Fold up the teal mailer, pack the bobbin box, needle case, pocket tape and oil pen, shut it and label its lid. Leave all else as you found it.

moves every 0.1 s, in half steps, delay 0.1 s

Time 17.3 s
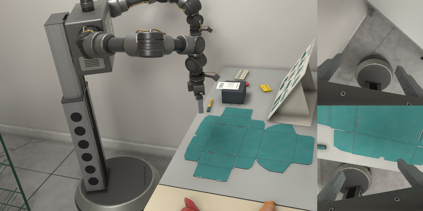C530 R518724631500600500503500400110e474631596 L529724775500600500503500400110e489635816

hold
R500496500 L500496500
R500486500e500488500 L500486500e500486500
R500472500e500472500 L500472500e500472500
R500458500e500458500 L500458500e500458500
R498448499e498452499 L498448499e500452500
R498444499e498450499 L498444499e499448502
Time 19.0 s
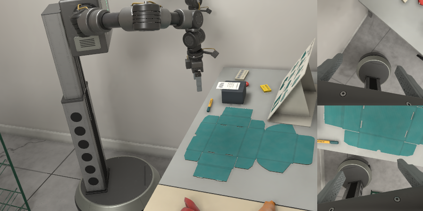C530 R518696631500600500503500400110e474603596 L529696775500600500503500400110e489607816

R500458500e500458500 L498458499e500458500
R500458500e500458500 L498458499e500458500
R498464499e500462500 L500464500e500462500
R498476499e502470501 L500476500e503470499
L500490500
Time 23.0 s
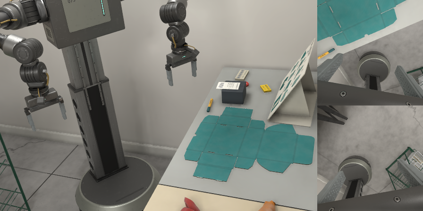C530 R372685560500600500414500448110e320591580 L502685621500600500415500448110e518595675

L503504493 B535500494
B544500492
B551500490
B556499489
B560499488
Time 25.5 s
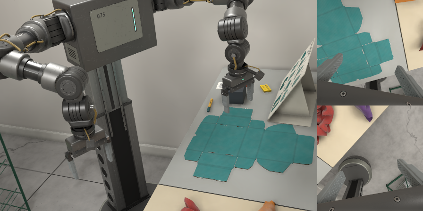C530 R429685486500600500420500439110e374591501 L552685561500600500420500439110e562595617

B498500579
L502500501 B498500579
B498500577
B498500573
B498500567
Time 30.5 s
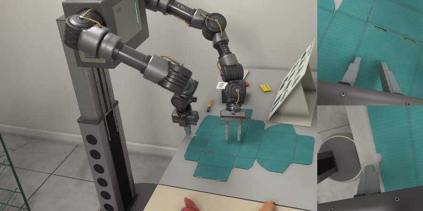C530 R502753620507598519592500462000e494649556 L550754598488588455403499525040e543648673

R504512500 L500518500
R503510499 L497520501
R503508497
hold
hold
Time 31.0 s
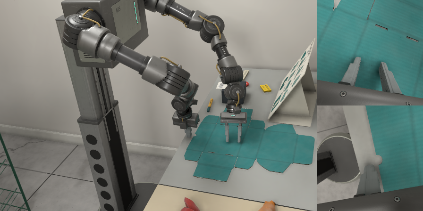C530 R503756620508598519592500462000e493651556 L550756598488588454403500525040e542650672

R503500499 L497520501
hold
hold
hold
R505500498
hold
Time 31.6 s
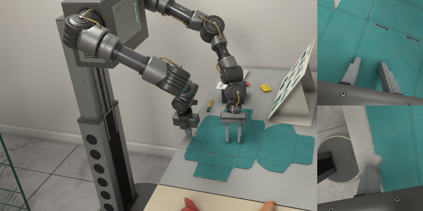C530 R503757620508598519592500461000e493651556 L550756598488588454403500525040e542650673

R505500498
hold
hold
R506504496 L497522501
R510506495502500501500
R513506494
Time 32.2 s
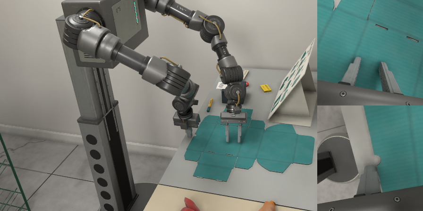C530 R504757619508598519592500461000e493651556 L550756598488588454403500525040e542650673

R515504495500500500500
R515500493498500495500
R513496494496500488500
R512490496493500480500e496506494
R513486494488500474500e489514494
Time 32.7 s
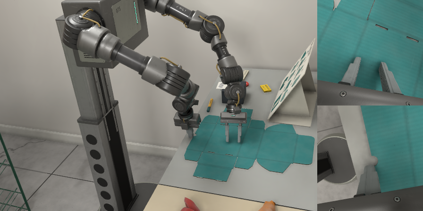C530 R505756619512598518592496462000e493651556 L550755598488588454403500525040e542650673

R515482493488500470500
R518474492488500470500
R523466491490502475500
R530458490493502480500
R540456485
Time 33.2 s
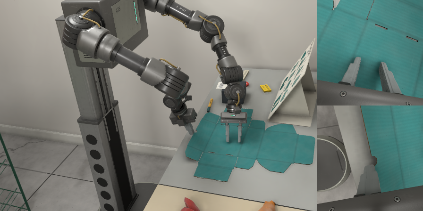C530 R507751618532594509589473463000e492653556 L550755598488588453403500525039e542650672

R550458481500500496500
R561464474502500501500e516456480
R572474469e515458482
R575490466501500503500
R570500469500500504500
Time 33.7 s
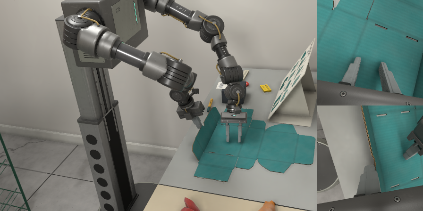C530 R518742614534594509589472463000e495644552 L550756598488588454403500525039e542650672

R562508472503500508500
R557514474505500510500
R549522478506502513500
R541524481505502510500
R529522485503500508500
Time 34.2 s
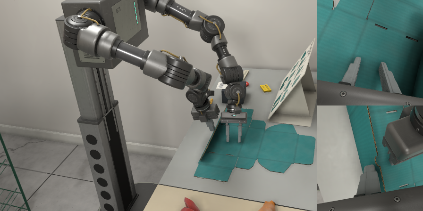C530 R530744609526596512591480462000e496642551 L550756598488588454403500525039e542650673

R519518490
hold
R501502496
R483482504498502495500e504484495
R460460510495504490500
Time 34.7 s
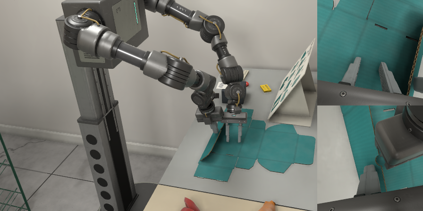C530 R533746608524596513591483463000e495643552 L550756598488588453403500525039e542650673

R435444507500514489500
R420444495505526491500
R423462473515542501500
R429484456522552509500e456512424
R437498446527558513500e443516414
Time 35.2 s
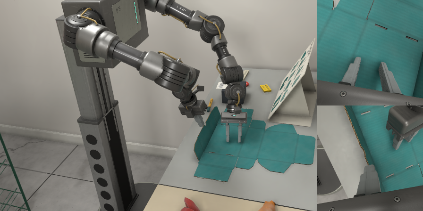C530 R516735606531594511581480444000e493640543 L550756598488588453403500525039e542650672

R440502445528558515500e433518412 L496522500
R440500445528558515500e425518411
R441500446529556513500e419514416
R448502450525552512500e421512425
R462502460520542510500
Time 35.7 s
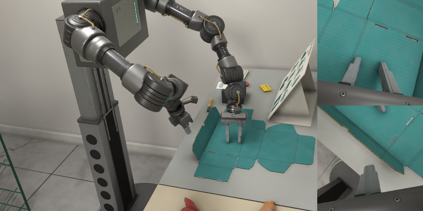C530 R501734593528594520546505411000e477644523 L550756598488588454403500525039e542650673

R477502476512526507500
hold
hold
hold
hold
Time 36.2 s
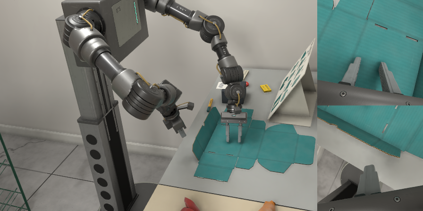C530 R497734590528594522531513406000e468645515 L550756598488588454403500525039e542650672

R503502497
hold
R503504497
R503504497
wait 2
R510554478503508503500
